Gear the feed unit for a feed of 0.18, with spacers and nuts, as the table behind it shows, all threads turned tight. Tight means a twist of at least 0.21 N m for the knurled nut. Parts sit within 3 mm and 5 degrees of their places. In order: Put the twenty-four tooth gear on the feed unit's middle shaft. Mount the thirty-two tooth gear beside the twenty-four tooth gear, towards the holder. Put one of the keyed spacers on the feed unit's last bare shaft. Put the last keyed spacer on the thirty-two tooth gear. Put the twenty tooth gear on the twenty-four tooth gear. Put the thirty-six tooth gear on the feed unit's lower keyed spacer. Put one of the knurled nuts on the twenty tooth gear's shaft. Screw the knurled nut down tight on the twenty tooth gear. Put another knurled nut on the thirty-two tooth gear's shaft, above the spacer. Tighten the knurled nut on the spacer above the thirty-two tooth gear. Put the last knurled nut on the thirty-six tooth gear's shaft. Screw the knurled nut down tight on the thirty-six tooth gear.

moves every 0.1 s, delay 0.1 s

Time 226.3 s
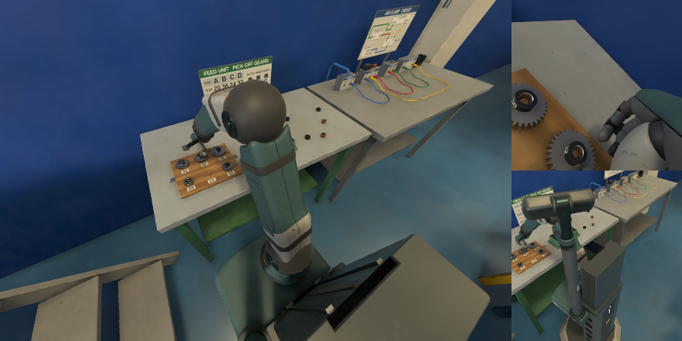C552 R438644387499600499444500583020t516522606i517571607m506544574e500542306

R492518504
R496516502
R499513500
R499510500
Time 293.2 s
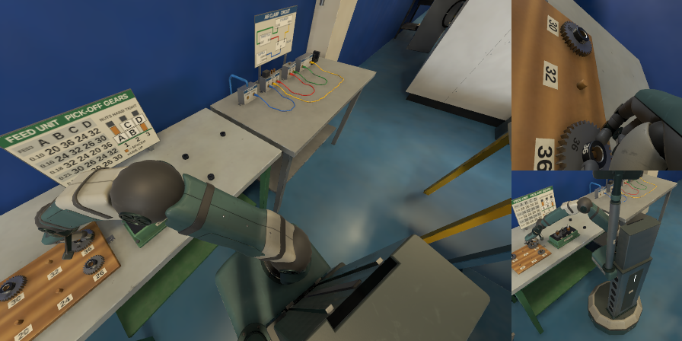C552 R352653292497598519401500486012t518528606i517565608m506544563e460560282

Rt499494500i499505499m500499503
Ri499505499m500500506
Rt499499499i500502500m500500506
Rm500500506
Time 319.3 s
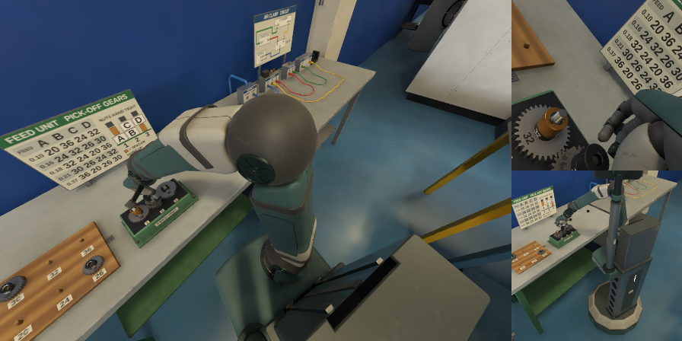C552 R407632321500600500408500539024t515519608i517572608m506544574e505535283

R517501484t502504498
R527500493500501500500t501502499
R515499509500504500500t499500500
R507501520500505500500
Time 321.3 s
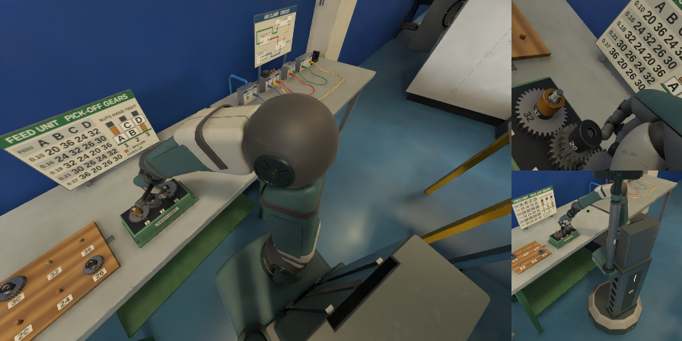C552 R413632325500600500410500544022t517521607i517573607m506544574e509534282

R485501491500497500500i500499500
R493499481500495501500i500501500
R487500480501495501500i500502500
R496500483500496501500t504504498
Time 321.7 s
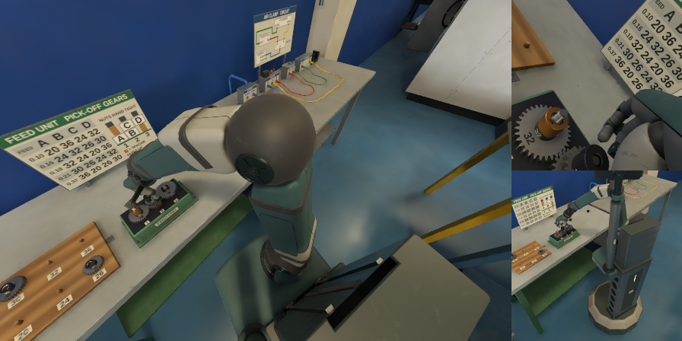C552 R407632321500600500408500539024t515518608i517571607m506544574e504535283

R517501484500498500500
R526500493500501500500
R515499509500504500500t499500500
R508501520500505499500
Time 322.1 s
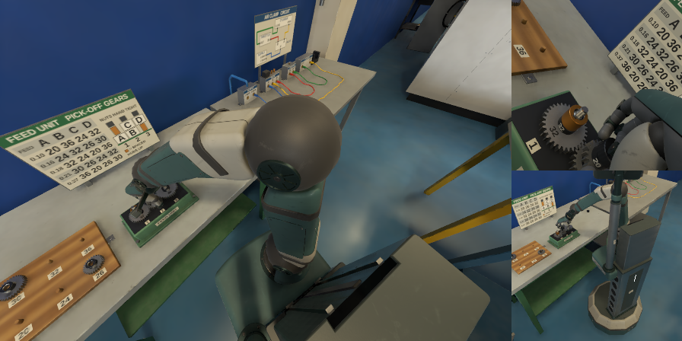C552 R412632317499600501407499538022t518522606i518575608m506544574e510534281

R514501522499506499500i499496499
R516501515499505500500t500499500i499493499
R509501506i500492499
Ri500493499
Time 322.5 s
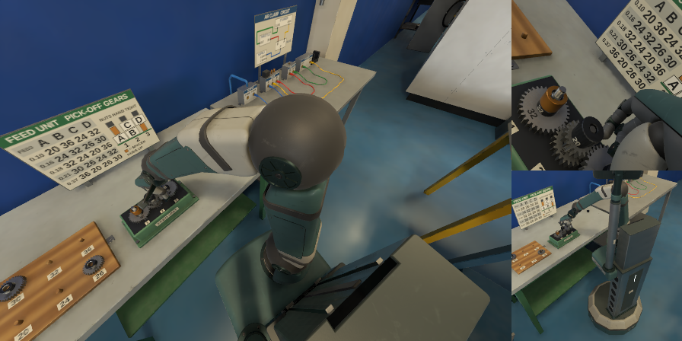C552 R416633323500600500410500544023t517521606i516574608m506544574e511534281

hold
hold
R490500504
R474500511
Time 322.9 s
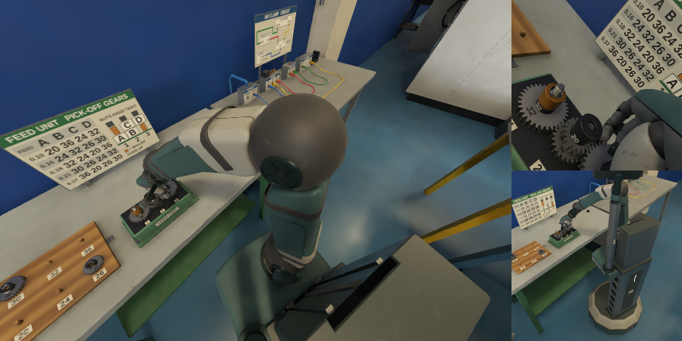C552 R416633324500600500410500544021t517521606i517570608m506544574e512534281

R472501506500498500500i500500499
R485501491500496500500i500502500
R492499481500495501500i500503500
R486500480500495501500
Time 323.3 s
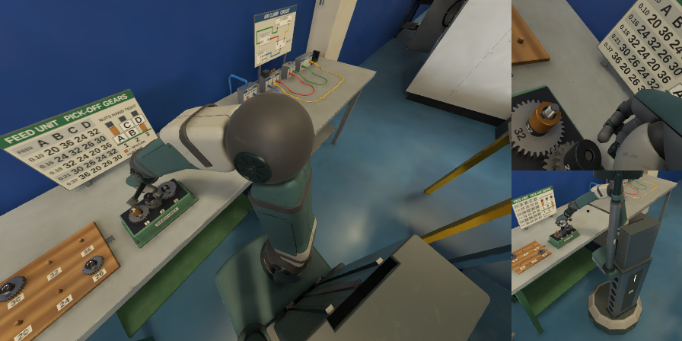C552 R408633323500600500409500541023t512519607i517570607m506544574e504535283

R496501483500496500500t505503499
R518501484500498500500t503504498
R527500493500501500500t501502499
R515499509500504500500t499500500
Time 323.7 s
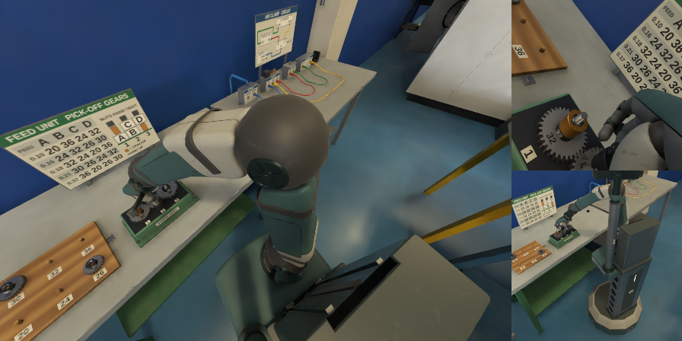C552 R411633316500600501407500536021t518522606i517572607m506544574e508534281

R507501520500505500500i499499500
R514501523499506500500i499497500
R506501521499505500500i498494499
R483501518i500492498
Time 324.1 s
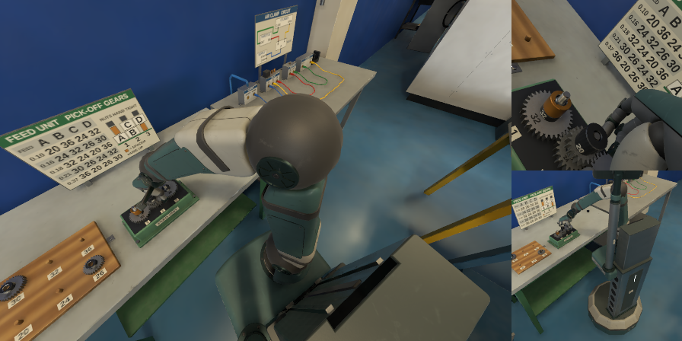C552 R415633323500600500410499543024t517521606i517577609m506544574e510534281

R474501508500499500500i500496499
R486500491500496500500i500500501
R493498481500495501500i500501501
R487500480500495500500t506502499
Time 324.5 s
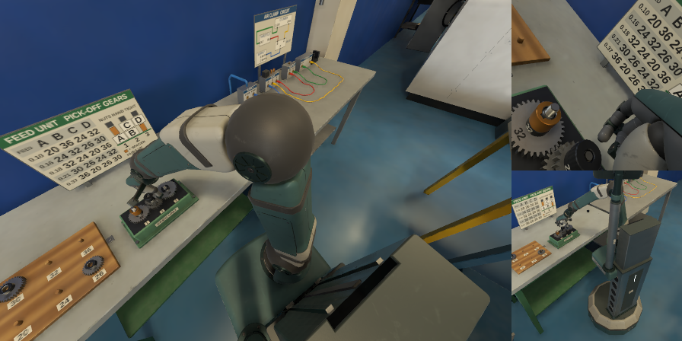C552 R408633323500600500409500540023t512519607i517571608m506544574e504535283

R490500485t507503499i500501500
R504499492t505505498
R513499497502497500500t502503498
R509499501506493499500t499500500
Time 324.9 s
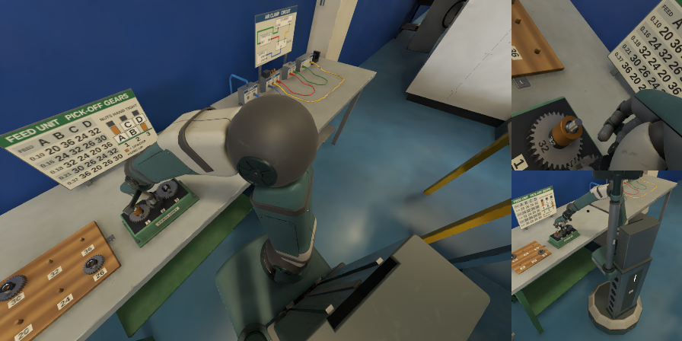C552 R408633318500600501407500537021t519522606i517572608m506544574e505535282

R502500503508489497500t498499500
R501500503509487497500
R502500503510487497500
R502500503510487498500
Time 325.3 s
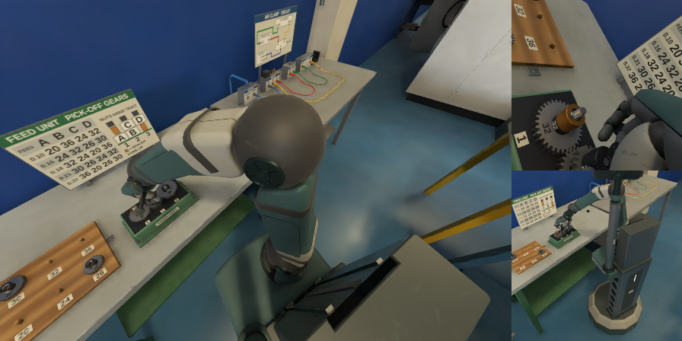C552 R409633319502599513402499521021t517522606i517572608m506544574e507535282

R502501504510487499500
R502500503511488499500
R502500503510489499500
R501500503508491500500
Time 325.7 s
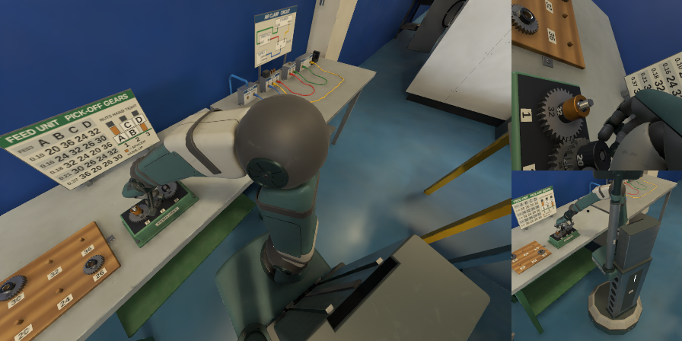C552 R410633321500596529400500502021t517522606i517572608m506544574e508534281

R500500502505495500500
R500499501502498500500
hold
Rt500501500i500498499
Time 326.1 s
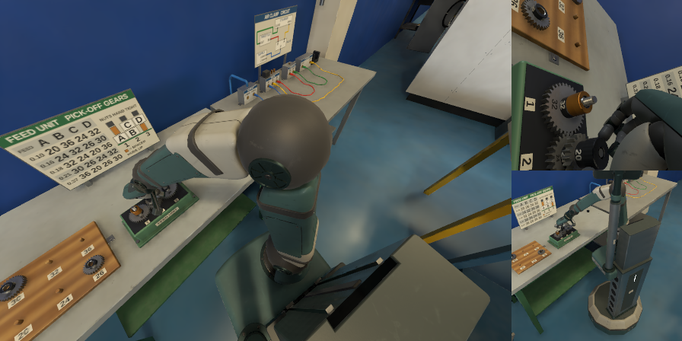C552 R410633322498594535400500495021t517522606i517572608m506544574e508534281

Rt500505500i500495499
Ri500495500
Ri500495500
Rt500501500i500500501
Rt500504498i501494497m500500499
Rt501510496i502488494m500500497
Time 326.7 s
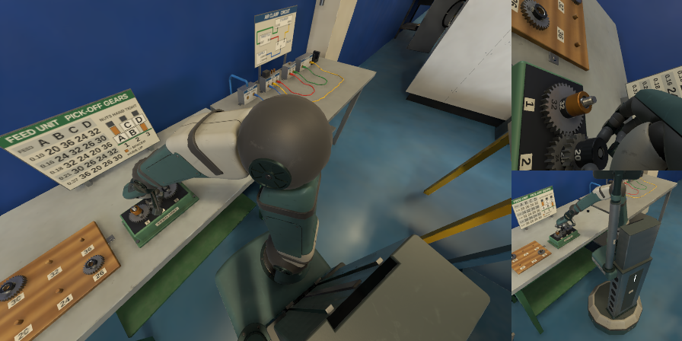C552 R410632322498594535400500495015t517526606i517568608m506544574e508534281

Rt501515494i503484492
Rm500500497
R501500500498502500500t502517494i503483492m500500497
R501500500495506500500m500500497
R500500501492510500500m500500497
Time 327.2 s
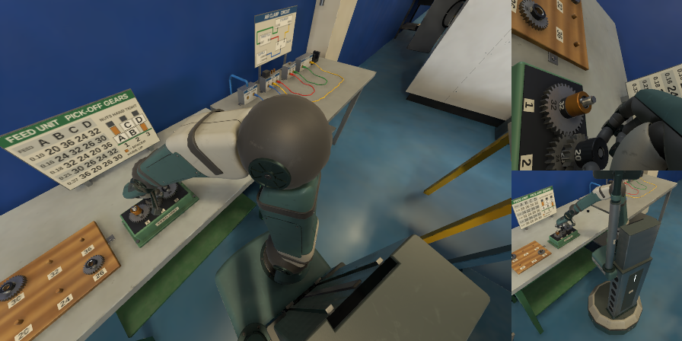C552 R410633322499595533400500498013t517527606i517567607m507544569e508534281

R500501501490513501500m500500497
R501501501489514502500
R501501502489515502500m500500497
R501501502489515502500
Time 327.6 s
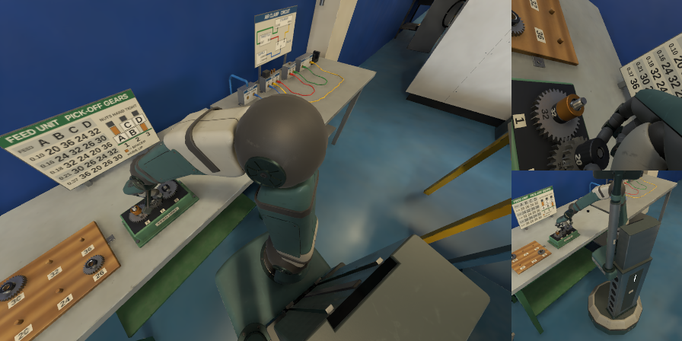C552 R410633322502598518401499516013t515527607i517567607m507544566e507535282

R501501502489515502500
R502501502490515503500t505517492m500501498
R502501502490515504500
R502501502490515505500
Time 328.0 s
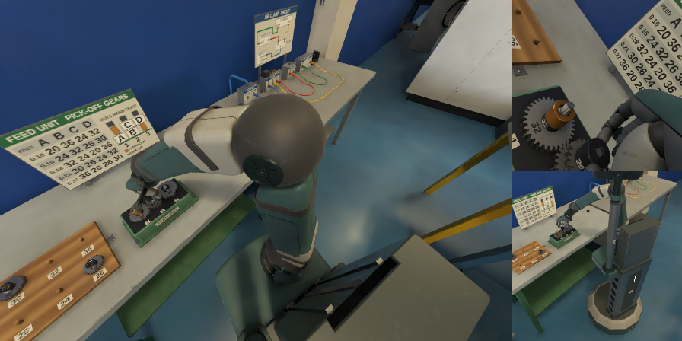C552 R410633321501600503407500537014t514527607i517567607m507545563e507535282

R502501502490515505500
R502501502491515505500
R502501502491515506500
R503501502491516507500
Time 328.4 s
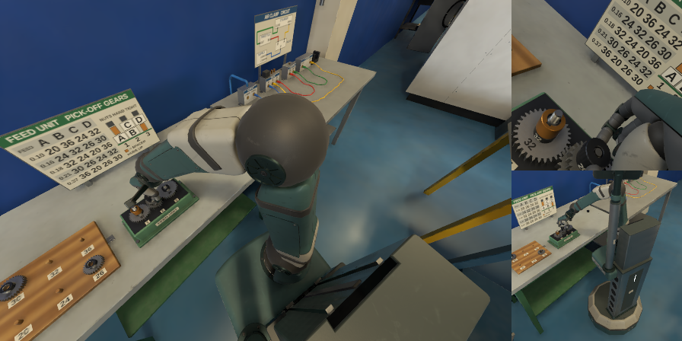C552 R410633321492599490417499556014t513527606i517566607m507545563e508534282

R503501502491515507500
R503501502492514507500
R503501502493512506500t509517492i503483492
R503501502495508504500
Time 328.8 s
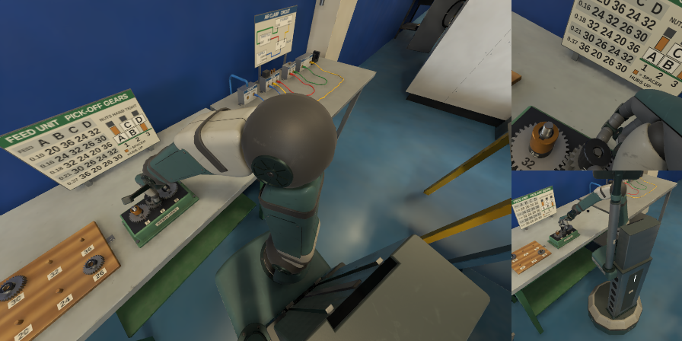C552 R410633321479596480430499572014t512527606i517567607m507545563e510534282

R503501503498504502500
hold
hold
R500500500500500500500
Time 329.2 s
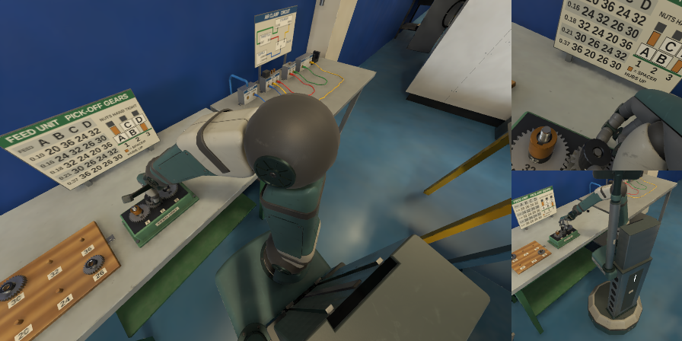C552 R410632321475595479434499575014t512527606i517567608m507545563e510534281

hold
hold
hold
R502500502500501500500t508514494i502486494
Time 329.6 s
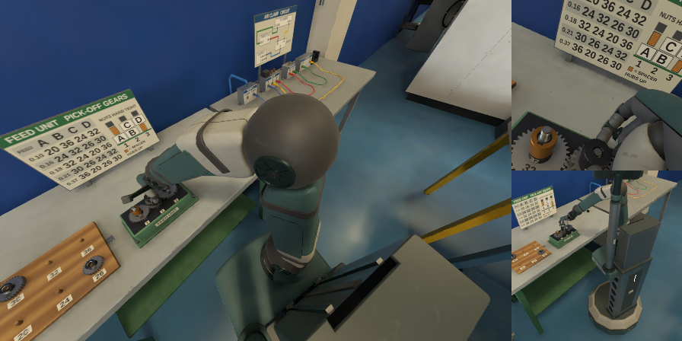C552 R409632320475595479433499575014t512527606i517567608m507545563e510534281

R503500503t504505498i501494498
Rt500499500i500501500
Rt499497500i500503500
Rt498494501i499505500
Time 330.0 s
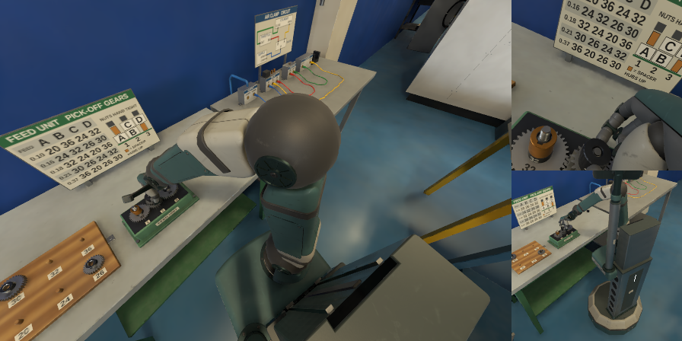C552 R410633321475595479434499575015t513527606i517568608m507545563e510534281

R501498502t501494500i499506499m500499505
R500490502500501500500t503496500m500498507
R499482504t504498500i500502500m500498508
R498478515501500498500m500500506
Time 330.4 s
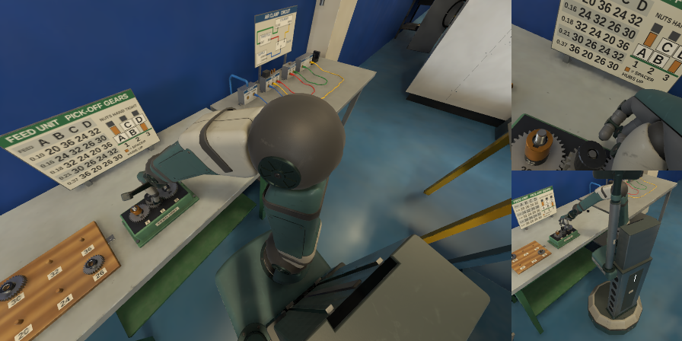C552 R410630321475595479435500576023t514520606i516574607m507543568e511534281

R495479529503501496500t502500500i500499500m500501504
R494487542504501496500m500501503
R496496549504502496500
R498506552504502495500
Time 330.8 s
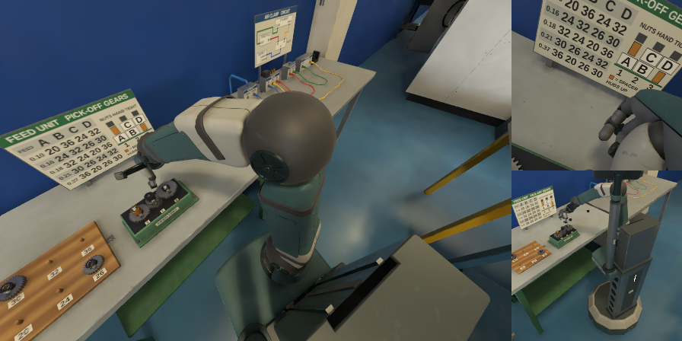C552 R408623335480596483436499576023t516520607i516573607m507544574e510534283

R500512552504501495500
R503517551505501495500
R505521550505500496500
R507524548505500496500
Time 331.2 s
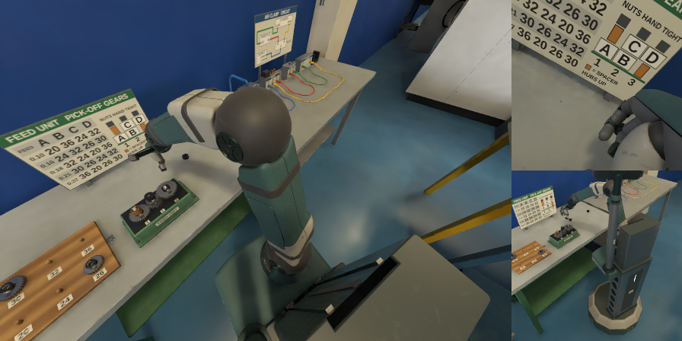C552 R409628357487599489437500578023t516520607i516573607m507544574e500538292

R509526546504500495500
R510526545504499495500
R511526545505499496500
R512524542505499496500
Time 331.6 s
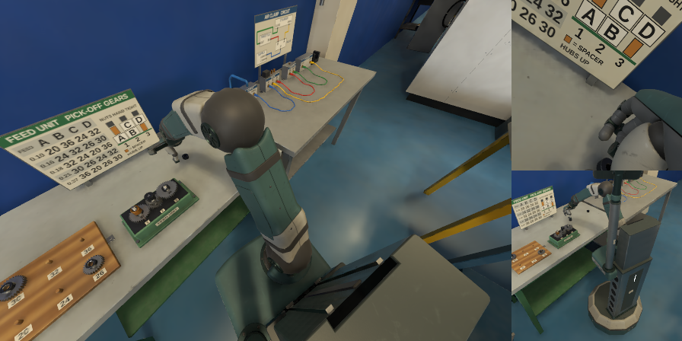C552 R412640376494600495436500577023t516520607i516573607m507544574e492543304

R513522538504499496500
R511517530503499497500
R508512521502500498500
R505506511
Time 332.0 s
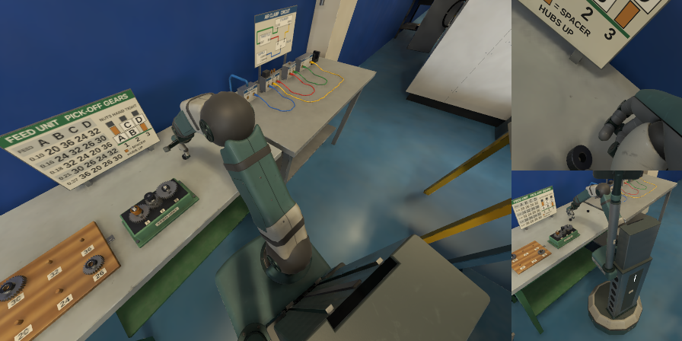C552 R417648390499600499435500576023t516520607i516573607m507544574e488550314

R502501504501500500500
hold
hold
R497507499500499500500
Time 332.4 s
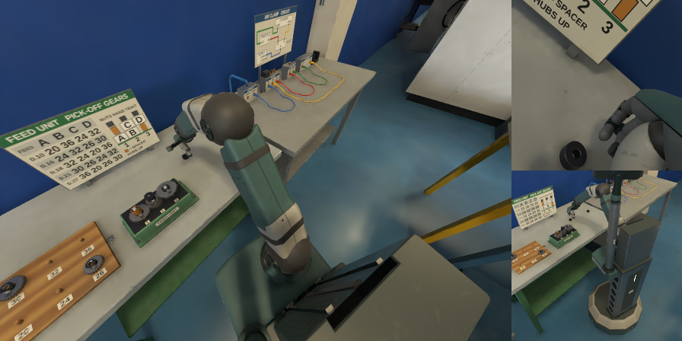C552 R417649392500600500435500576023t516520607i516573607m507544574e488551315

R493513497
R493516498500499500500
R496515500
R499513501
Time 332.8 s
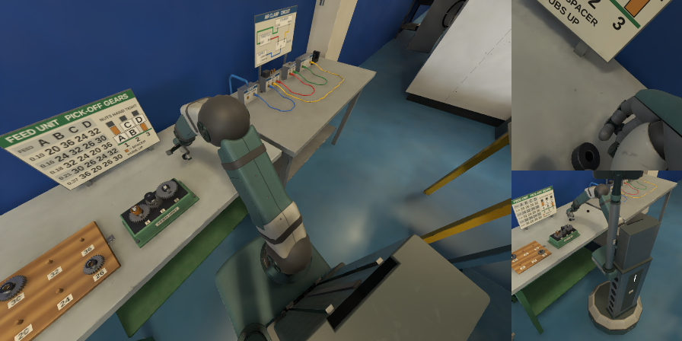C552 R415654392500600500434500575023t516520607i516573607m507544574e486553317

R500510500
hold
R500502500
hold
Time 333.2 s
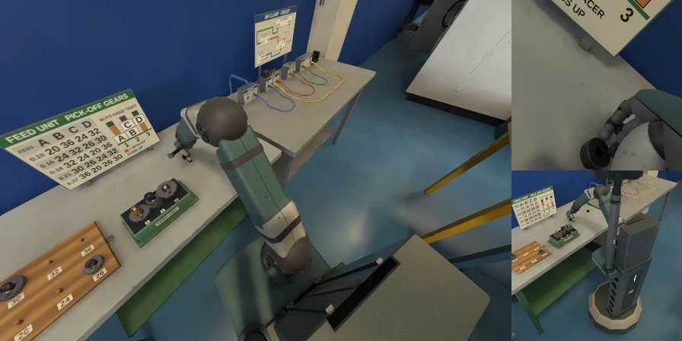C552 R415658392500600500434500575023t516520607i516573607m507544574e485554318

Rt501505500i501495500
hold
Ri501495500
Rt500502500i500495500
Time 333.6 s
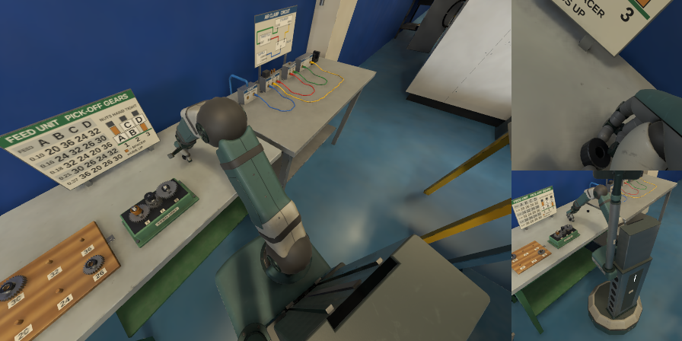C552 R415658392500600500434500575017t517524607i517569607m507544574e484555318

Rt500502500i500495500
Rt500498500i500499500
Rt500501499i500498499m500500499
Rt501504498i501496498m500500497
Rt501506498i501495498
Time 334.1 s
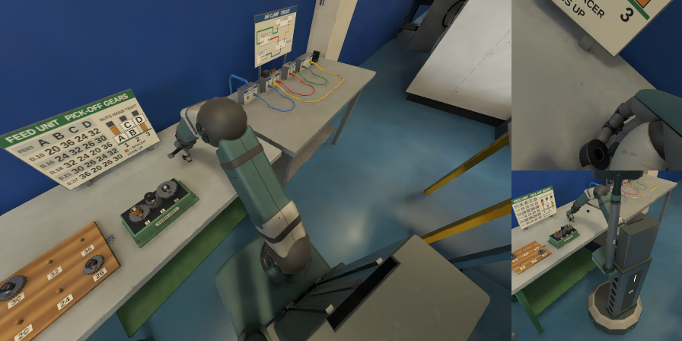C552 R415658392500600500434500575016t517524606i517566608m507544574e484555318

Rt500506498i501493497m500500497
Rt500507498i501492497m500500497
Rm500500497
Rm500500497
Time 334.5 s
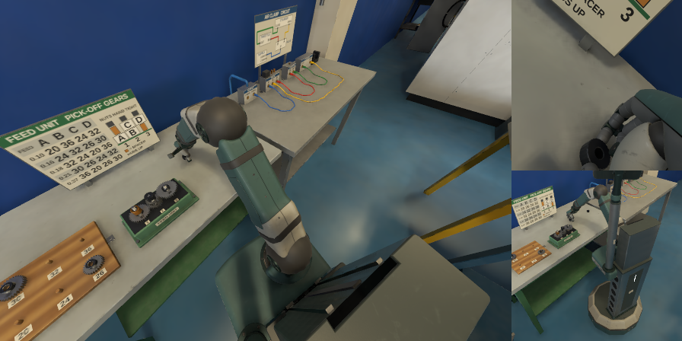C552 R415658392500600500434500575014t517526606i517566607m507544570e484555318

R500498500m500500497
R500494500
R500487500m500500497
R500480499
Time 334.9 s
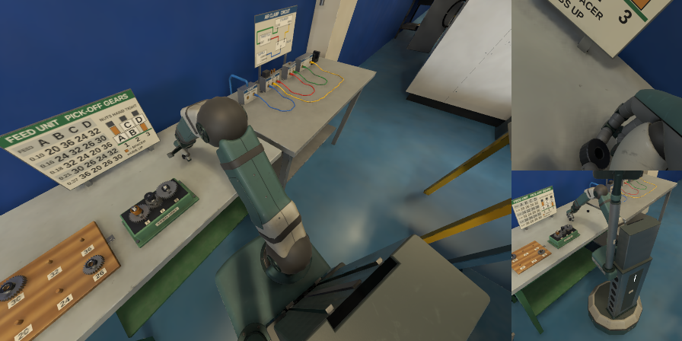C552 R415656392500600500434500575014t517526607i517566608m507544566e485554318

R497471493500499500500
R493464484500497500500m500501498
R488463474500495500500
R484468464500493500500
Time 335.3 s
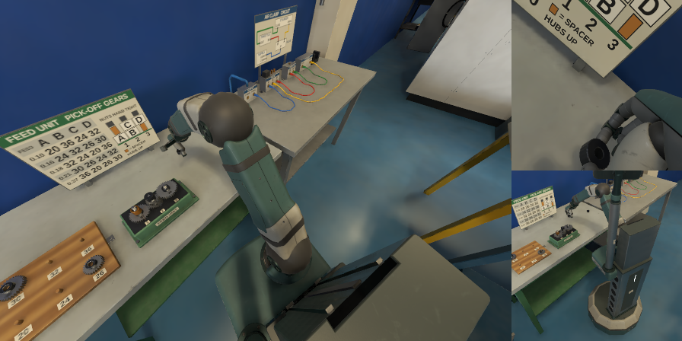C552 R413643387500600501432499573014t517526607i517566608m507544564e488550313

R483475457500492500500
R483480453499491500500
R484482451499491500500
R485483449499491500500
